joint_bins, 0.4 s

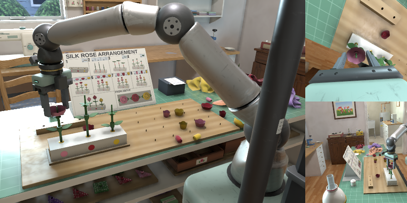R joints -54 39 -2 65 2 75 19, 424 498 184, 0 0 -100, 54 -84 0, 61. Torso joints 442. Camera -359 564 526, 82 -43 -39, -45 -89 3

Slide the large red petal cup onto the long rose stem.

128 128 128 127 128 129 128 170 128
